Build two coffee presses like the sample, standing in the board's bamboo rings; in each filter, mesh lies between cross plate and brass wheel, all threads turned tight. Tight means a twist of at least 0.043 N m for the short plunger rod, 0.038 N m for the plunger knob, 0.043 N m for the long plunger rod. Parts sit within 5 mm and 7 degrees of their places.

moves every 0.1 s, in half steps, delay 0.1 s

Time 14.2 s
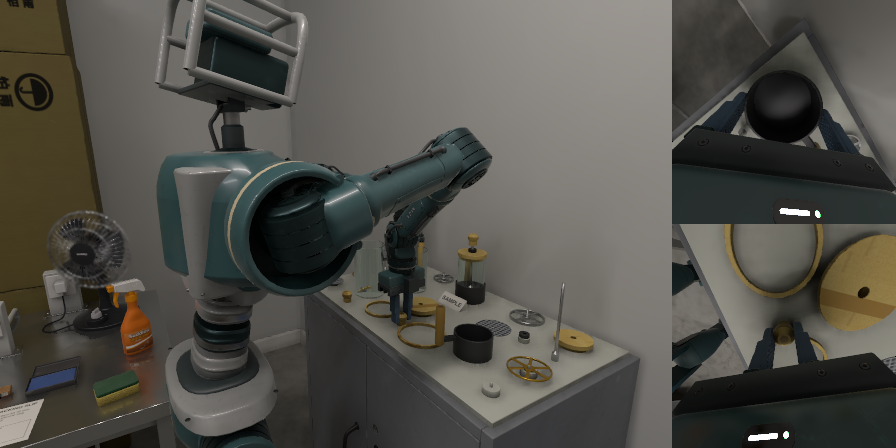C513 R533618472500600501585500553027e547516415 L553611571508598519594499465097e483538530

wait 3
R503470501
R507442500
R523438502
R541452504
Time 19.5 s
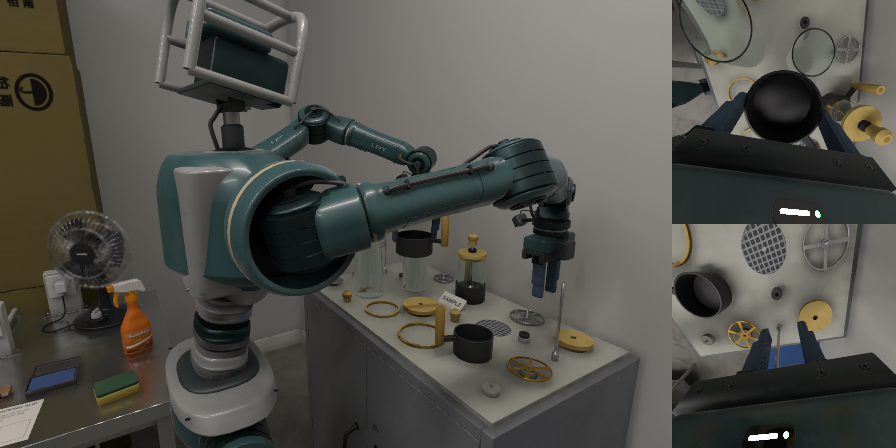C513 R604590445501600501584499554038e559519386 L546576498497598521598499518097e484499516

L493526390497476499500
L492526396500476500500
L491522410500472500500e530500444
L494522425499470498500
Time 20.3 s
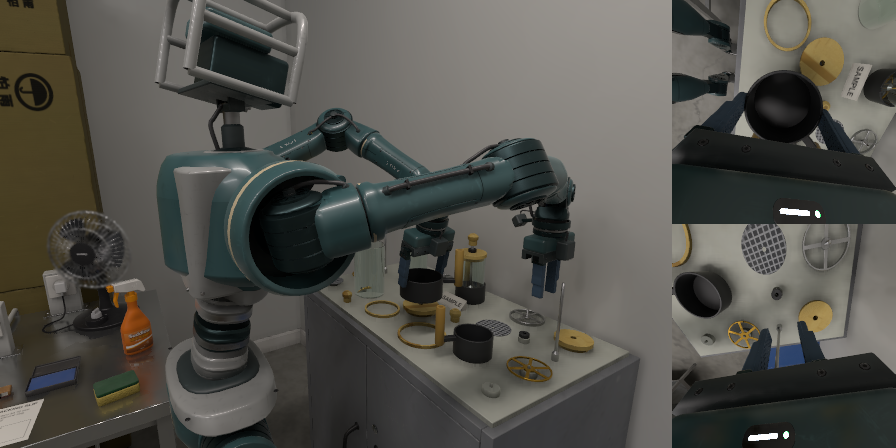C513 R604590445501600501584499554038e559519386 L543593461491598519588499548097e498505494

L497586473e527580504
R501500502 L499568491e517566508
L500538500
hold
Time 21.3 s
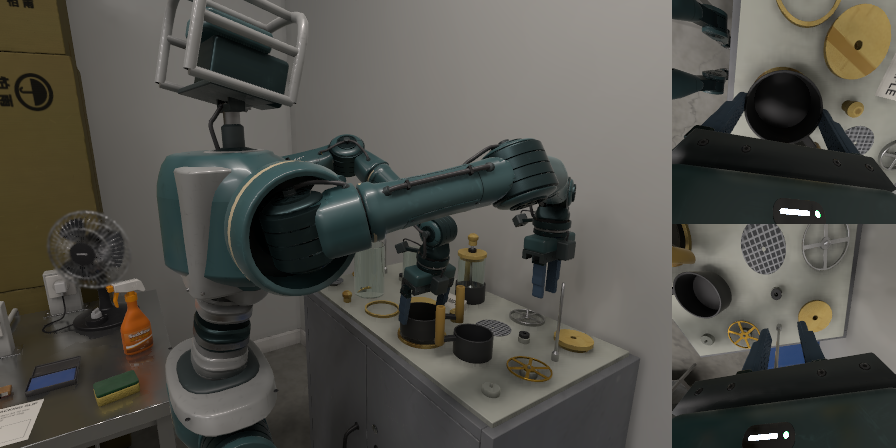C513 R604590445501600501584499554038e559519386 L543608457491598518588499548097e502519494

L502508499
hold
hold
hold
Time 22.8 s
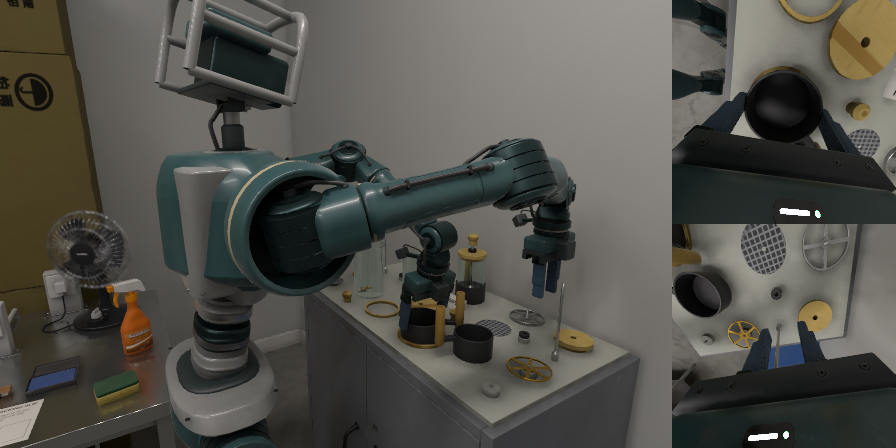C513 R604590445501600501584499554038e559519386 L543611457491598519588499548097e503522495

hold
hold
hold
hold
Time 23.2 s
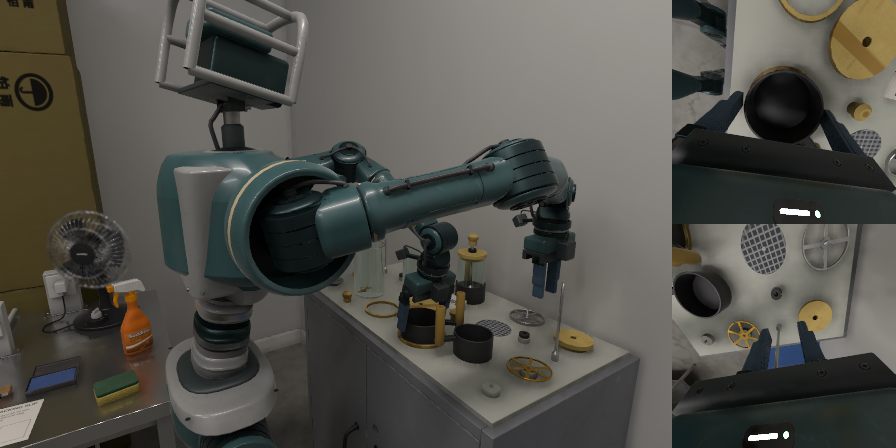C513 R604590445501600501584499554038e559519386 L543612457491598519588499548107e503522495

hold
L500466500
R500494500500500500540 L499432503
R497466499500500500540 L497408514
R494436499500500500540 L490402525
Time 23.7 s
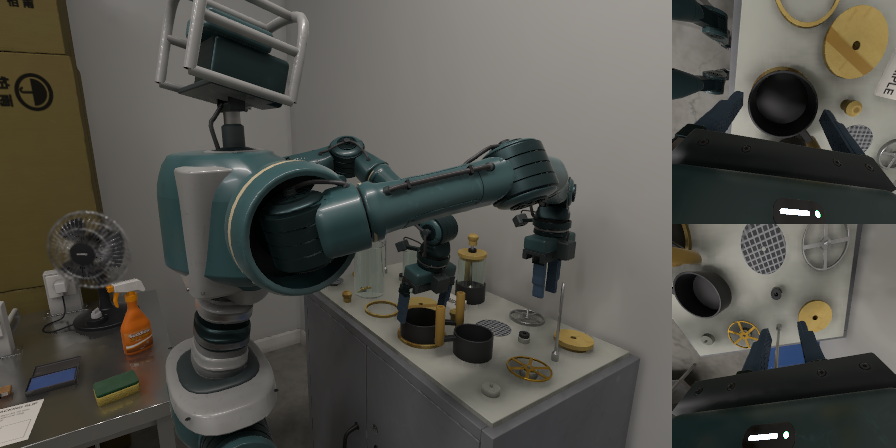C513 R604589445501600501584499554045e559518386 L543602458491598519588499548107e501515497

R482422498500500500540 L484406549
R468426495500504500540 L478420569498500501500
R462450494498522501536 L474442584494500499500
R461478492496544501500 L470464593491500497500
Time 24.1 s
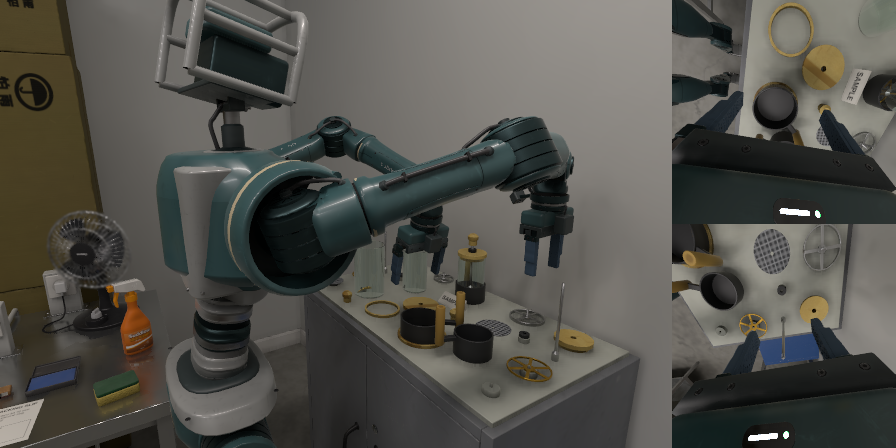C513 R600574444501600501586499551081e557509381 L539583470491598518588499548107e491504511

R467496493494570499500 L469480602490500495500e427484586
R471500495493588497500 L466488606492500495500
R471504493493596500500 L466490606493500497500
R470508494492596503500 L467492603493500497500
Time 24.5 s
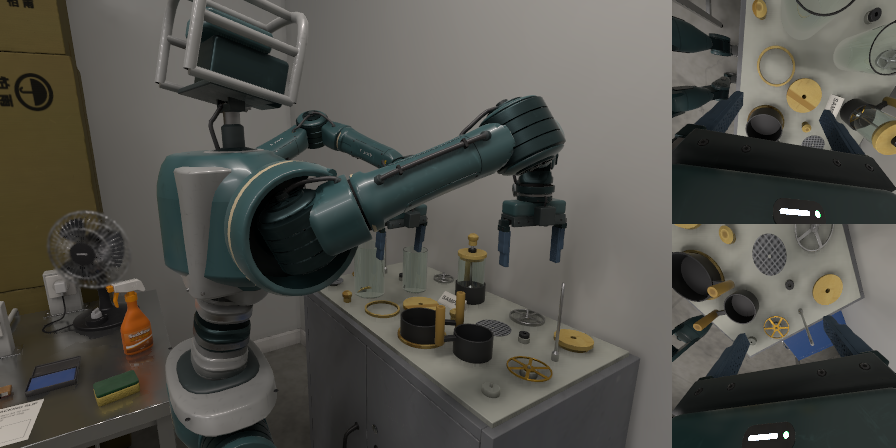C513 R592572443501600496600499498104e555505380 L532579492495599511588499547107e474503529

R467512493491596504500e500500500 L468492605493500497500
R464516492492598505500e506512491 L466492606494500499500
R461520492493598504500e505508485 L468492605496500498500
R460520493494598506500 L469490602495500496500
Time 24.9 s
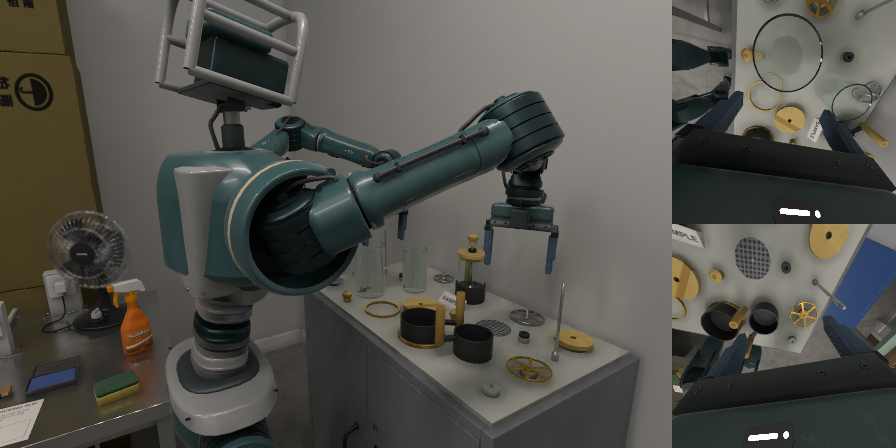C513 R585575441493599493574501432104e556506378 L525577515497600506588499547107e458506541

R462518496497598507500e505508478 L467490603492498495500
R466516499497596507500e504510473 L467494600492498495500
R471518500498596508500 L473508582496500498500
R473522499500596507500e505512468 L481522563
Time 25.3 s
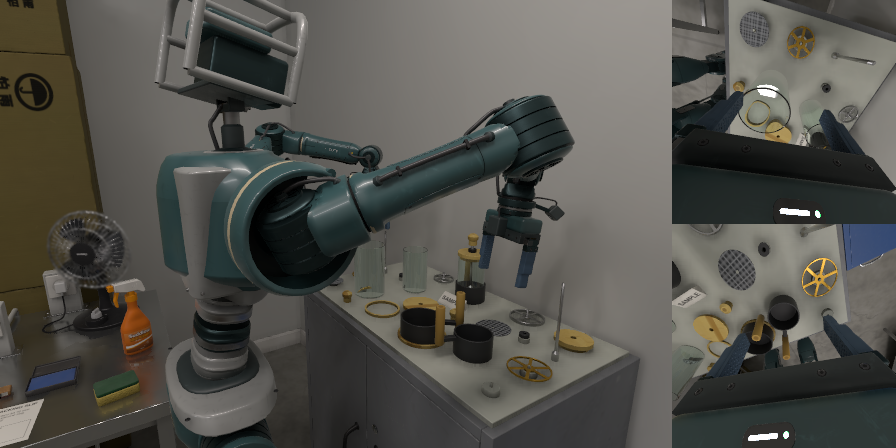C513 R577579440484599499510501401104e556507373 L518575536501600501588499548107e444511547

R470530498500584507500e505516461 L489540538500500500500
R463544495502568506500e504512469 L495548518
R461570495499540503500e507528478 L497534507
R462590494e513548491
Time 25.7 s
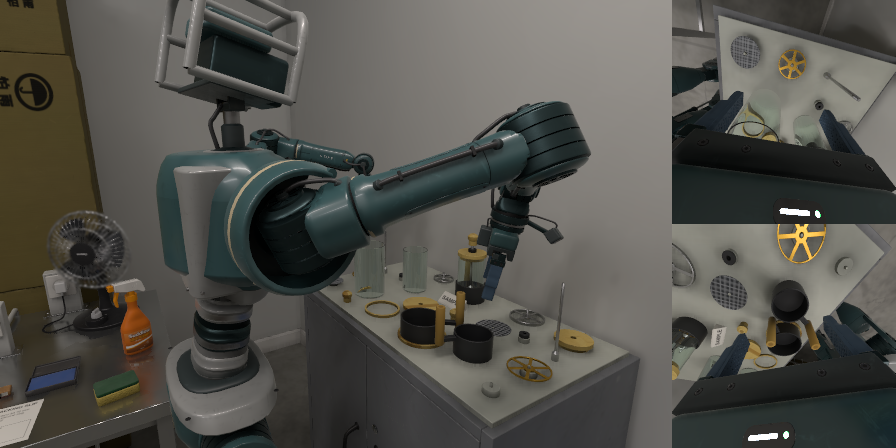C513 R570587440482598510455501411104e557511366 L516584544501600500588499548107e443514548

R476588496 L502500499
R490570499
R497538499
hold
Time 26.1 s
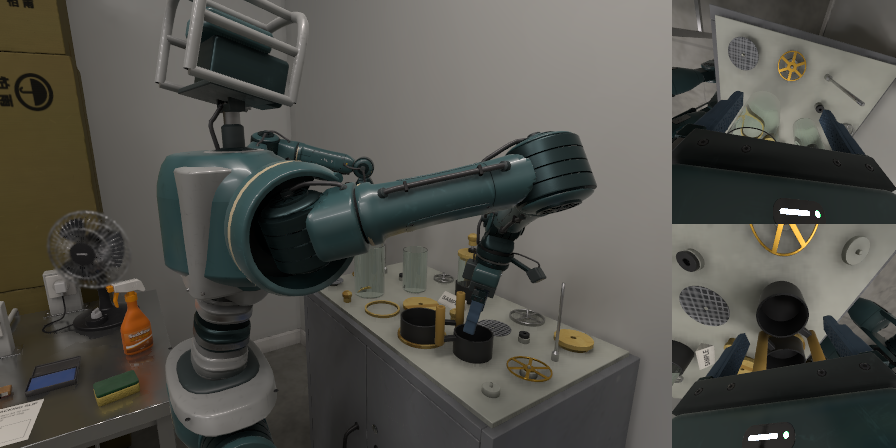C513 R565605439482598510453500412104e559518367 L516584544501600500588499548107e443514548

R502500499
hold
hold
R500500500
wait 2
R500518500503500501488
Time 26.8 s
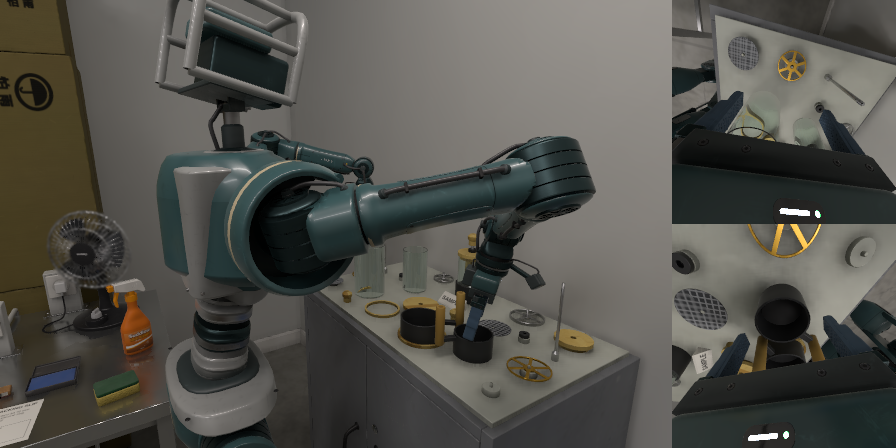C513 R565605439482598510453500412104e559518367 L516584544501600500588499548107e443514548

R500536500
R500538500
R498526501
R498514501
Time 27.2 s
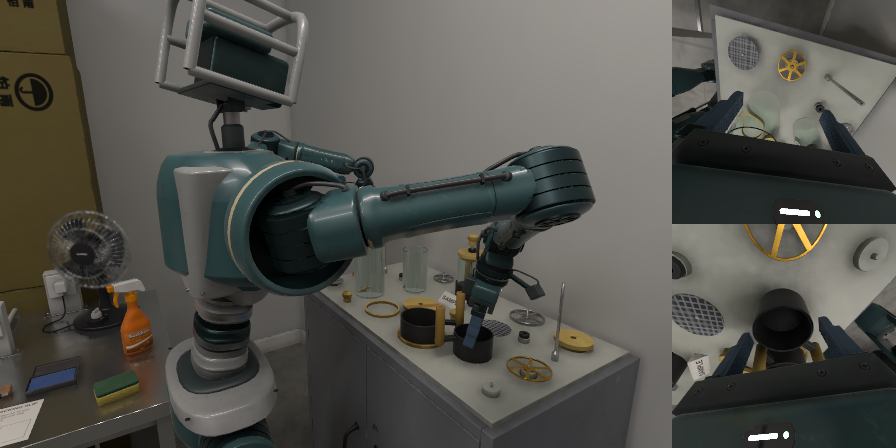C513 R565611439481598511453501412092e560522368 L516584544501600500588499548107e443514548

hold
hold
R500498500500500500460
R500498500500500500460
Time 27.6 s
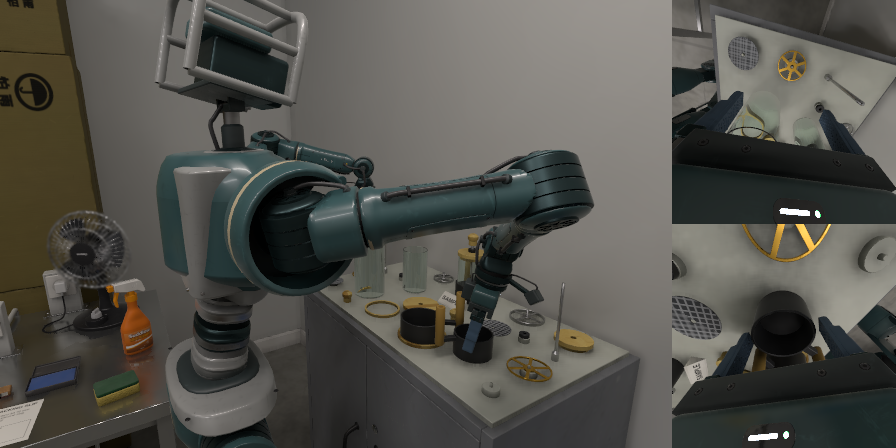C513 R565612439481598511453501412090e560522368 L516584544501600500588499548107e443514548

R500500500500500500460
R500500500500500500490
R500500500500500500490
R500500500500500500490
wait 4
R500470500
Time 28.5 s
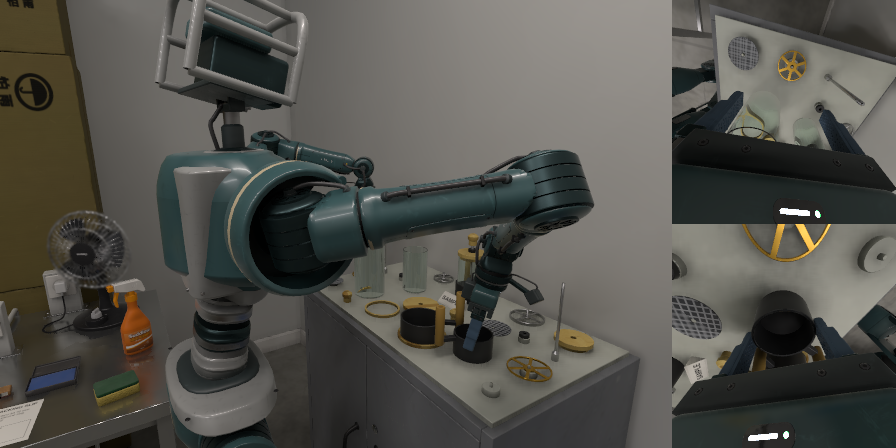C513 R565612439481598511453501412080e560522368 L516584544501600500588499548107e443514548

R500438500
R501412502
R500398500
R500390500
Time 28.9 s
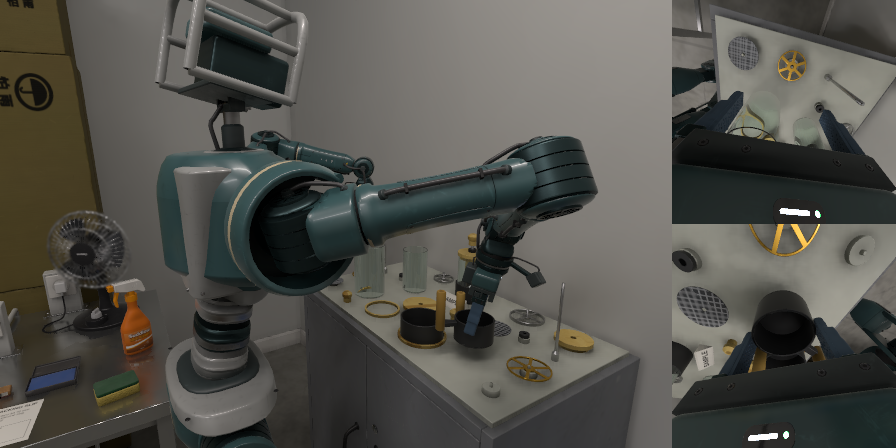C513 R565598439482598511453501412080e558514364 L516584544501600500588499548107e443514548

R500390500e483452485
R498392504e481450493
R494400509
R484424520
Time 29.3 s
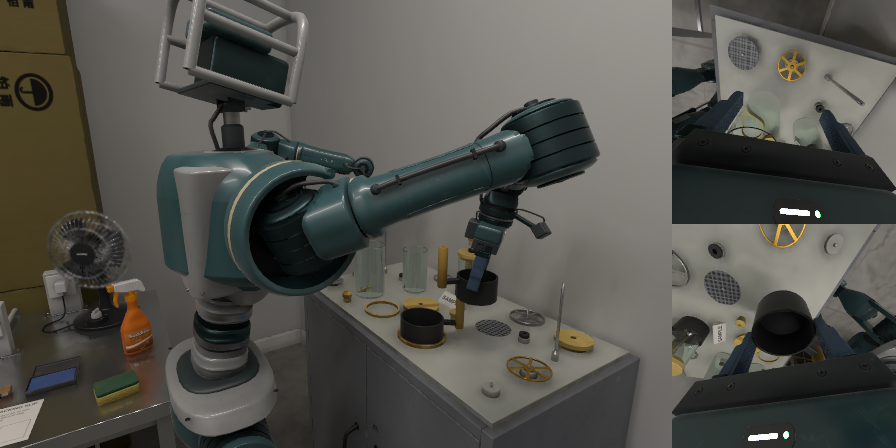C513 R565572440482598511453501412080e554504362 L516584544501600500588499548107e443515548

R476452530
R466488546
R455516558
R447540568500498500500
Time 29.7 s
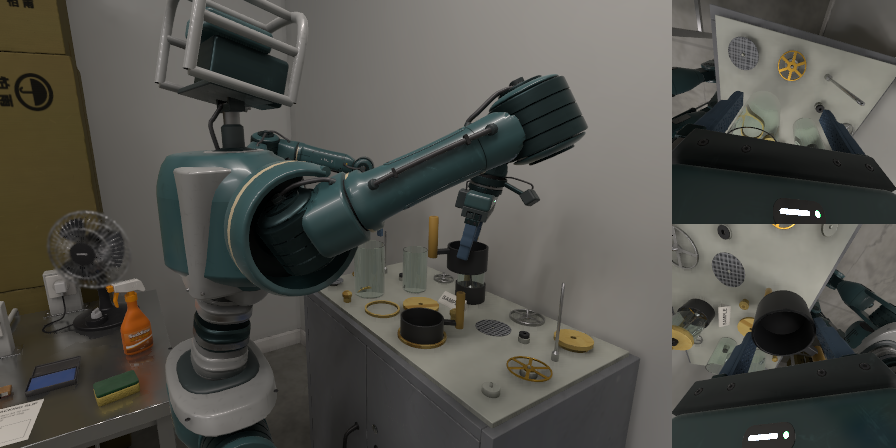C513 R559567447482598510453501412080e554501370 L516584544501600500588499548107e443514548

R444552572
R443558573
R443558573
R443556573
